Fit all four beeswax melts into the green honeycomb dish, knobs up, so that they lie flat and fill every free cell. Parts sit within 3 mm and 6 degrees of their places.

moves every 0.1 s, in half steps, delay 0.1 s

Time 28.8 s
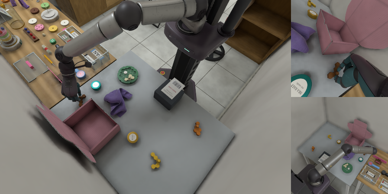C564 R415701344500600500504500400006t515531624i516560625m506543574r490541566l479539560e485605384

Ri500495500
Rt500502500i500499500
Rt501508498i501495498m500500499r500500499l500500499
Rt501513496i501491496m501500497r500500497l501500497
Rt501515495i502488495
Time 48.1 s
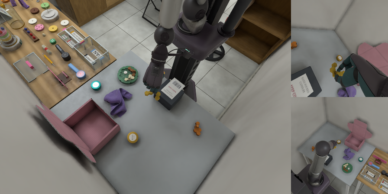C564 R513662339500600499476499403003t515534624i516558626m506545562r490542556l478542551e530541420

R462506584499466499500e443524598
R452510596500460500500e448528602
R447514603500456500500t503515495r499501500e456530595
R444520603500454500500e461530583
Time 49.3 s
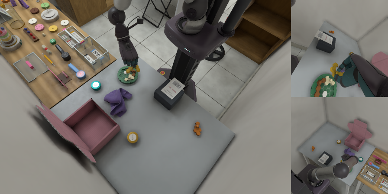C564 R483675383501600497551497414002t516534624i516558626m506545562r490543556l478542551e504561453

R429558555501456499500
R439558543501462499500
R454552527500472500500
R474542515500482500500
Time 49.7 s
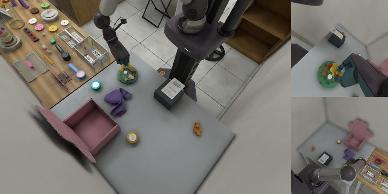C564 R472685391503600498569496428002t516534624i516558626m506545562r490543556l478542551e493573454

R488530505t500514496
R497520503
R501512501
R503506500501500501500
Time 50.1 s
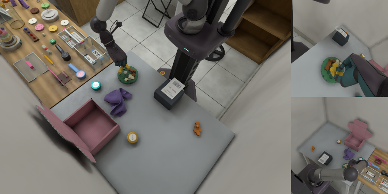C564 R471690391503600498572496431002t516534624i516558626m506545562r490543556l478542551e490577453

R503504500
hold
hold
hold
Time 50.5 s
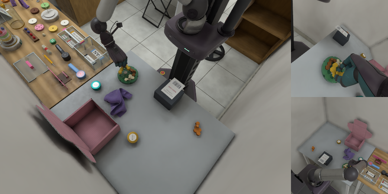C564 R471691391502600498572497431002t516534624i516558626m506545562r490543556l478542551e490577453

hold
hold
R503498497
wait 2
R504500499
R503500500
hold
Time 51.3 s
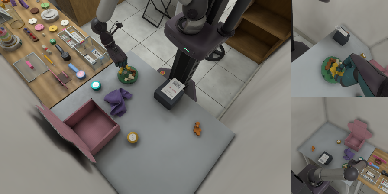C564 R471691391502600498572497431002t516534624i516558626m506545562r490543556l478542551e490577453

hold
R500500500497490500500
R500500500497480500500
R501508499497478500500
R501514499497484500500
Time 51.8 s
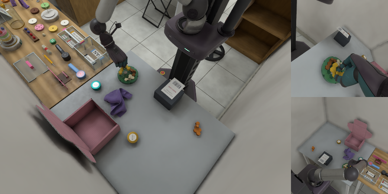C564 R471691391503600497578496437002t516534624i516558626m506545562r490543556l478542551e489579452

R503516500
R501514501500496500500
R503512500
hold
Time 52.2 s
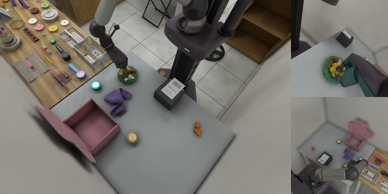C564 R471694391503600497580496440002t516534624i516558626m506545562r490543556l478542551e487581451

hold
R500500500
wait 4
Rt500514495
R501500501
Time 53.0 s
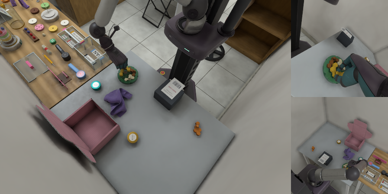C564 R471694391503600497580496440002t516534624i516558626m506545562r490543556l478542551e487581451

R501504501
R501508501
R501510501
R503510500
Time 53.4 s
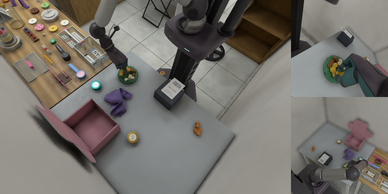C564 R471695391503600497580496440002t516534624i516558626m506545562r490543556l478542551e486582451

R503510500
R503512500
R501512501
R501510501
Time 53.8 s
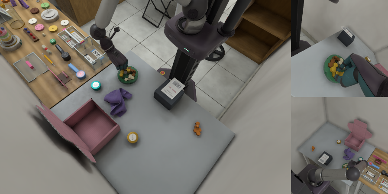C564 R471697391503600497580496440002t516534624i516558626m506545562r490543556l478542551e485584451

R500506500
hold
hold
hold
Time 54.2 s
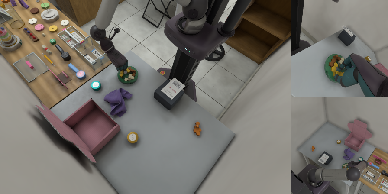C564 R470699391503600497580496440002t516534624i516558626m506545562r490543556l478542551e485585451

hold
Rt499507498i501492498
Rt501500500i500499500
Rt500498500i500502500
Rt500496500i500504499
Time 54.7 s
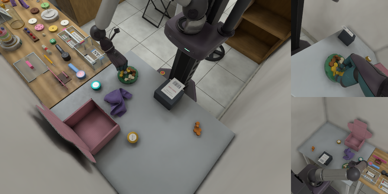C564 R470699391503600497580496440004t516533624i516559626m506545562r490543556l478542551e485585451

Rt499495500i499507499m500500502r500499502l500499501
Rt499495500m500497504r500498504l501498505
Rt499498500i499503500m500498508r500499503l500499504
Rm500499504r500499506l501498504
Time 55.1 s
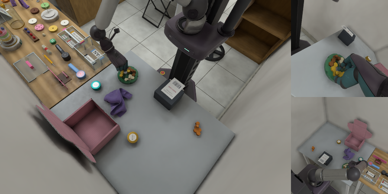C564 R470699391503600497580496440011t515528624i515566625m506544565r490541559l478540553e485585451

R503488500t500501500i500499500m500499504l501499505
R503468500m500501505r500499505
R504450499
R509446495r500500502
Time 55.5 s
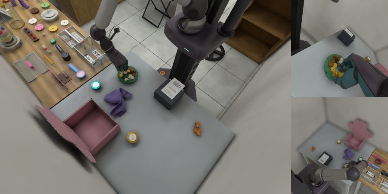C564 R470696391503600497580496440010t515529624i515566625m507543571r490540564l479539559e487582451

R524452482501496501500i500499500m500500502r500500501
R548462460501492501500
R572468436501488501500
R590474421500484500500
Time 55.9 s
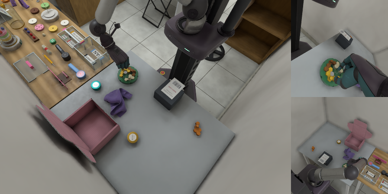C564 R475688387502600498582497443010t515529624i515565625m507543574r490540566l479539559e490575448

R599476413500482500500
R605480410500480500500
R606482409501478501500
R608484410501476501500
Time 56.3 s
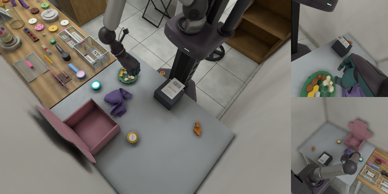C564 R491684372502600498587497451010t515529624i515565625m507543574r490540566l479539559e490571438

R606484409500474500500
R605486410499474501500
R606488412499470501500
R607490413499468501500e506502398
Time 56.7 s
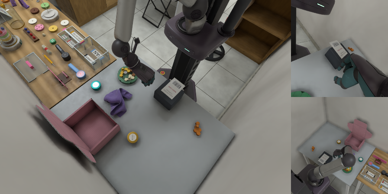C564 R509682356502600499594498465010t515529624i515565625m507543574r490540566l479539559e490570424

R609492412500468500500
R609494412500468500500
R610498413500468500500
R609502415500468500500
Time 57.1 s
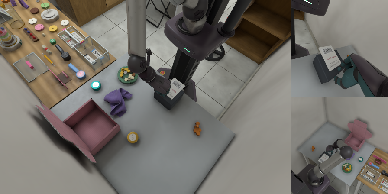C564 R527681341501600500599499484010t515529624i515565625m507543574r490540566l479539559e492572405

R610504416500470500500
R610506416499472501500
R610508416499474501500
R610510416499476501500
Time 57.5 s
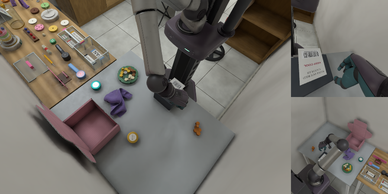C564 R546682326501600500600499502010t515529624i515565625m507543574r490540566l479539559e498577386

R607514416499476501500
R604518419499478501500
R591522431497480500500
R568524450499486501500
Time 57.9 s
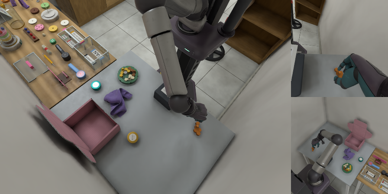C564 R564685312500600500599500516010t515529624i515565625m507543574r490540566l479539559e507585368

R542524469499490501500
R519520486
R507516496499498499500
R501510501
